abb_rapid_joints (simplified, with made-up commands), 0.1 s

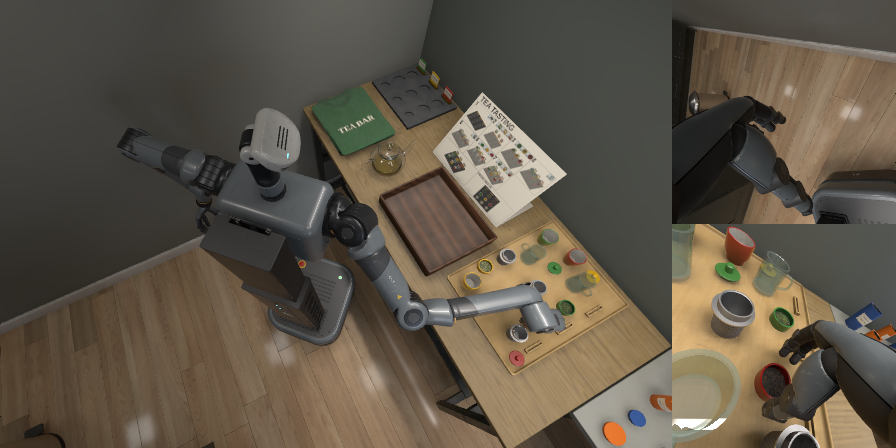R joints -37 44 57 75 49 -57 8, 73 -856 893, -1 1 -100, 39 -92 -1, 65, tips 17 6 124, 27 87 125, 6 88 125, -13 40 66. L joints 16 95 -94 95 -94 34 -64, 96 472 683, -15 -50 -85, 44 -80 40, 96, tips 17 13 122, 29 -106 123, 6 -107 125, -18 -107 121. Torso joints 690. Base. Camera -273 -318 2000, 38 17 -91, 34 -94 -4
T_ROB_R: MoveAbsJ [-36.9,44.2,57.0,74.6,49.3,-56.7,8.0], v10, fine, tool0;
T_ROB_R: g_MoveTo 64.9;
T_ROB_R: Set_thumb [16.7,6.1,123.7];
T_ROB_R: Set_index [27.3,87.4,124.5];
T_ROB_R: Set_middle [5.6,87.5,124.5];
T_ROB_R: Set_ring [-13.1,40.3,66.4];
T_ROB_L: MoveAbsJ [16.0,94.9,-94.2,94.8,-94.4,34.3,-64.0], v10, fine, tool0;
T_ROB_L: g_MoveTo 96.0;
T_ROB_L: Set_thumb [16.9,12.6,122.0];
T_ROB_L: Set_index [29.1,-106.0,123.5];
T_ROB_L: Set_middle [5.6,-106.9,124.6];
T_ROB_L: Set_ring [-18.0,-107.0,121.0];
Set_torso [689.9];
Set_base [0.0,0.0,0.0];

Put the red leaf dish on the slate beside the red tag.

T_ROB_R: MoveAbsJ [-36.1,43.8,56.0,73.3,48.9,-55.3,7.6], v100, fine, tool0;
T_ROB_R: g_MoveTo 65.1;
T_ROB_R: Set_thumb [16.8,5.5,123.7];
T_ROB_R: Set_index [26.8,87.9,124.4];
T_ROB_R: Set_middle [5.6,87.7,124.5];
T_ROB_R: Set_ring [-13.3,40.2,66.5];
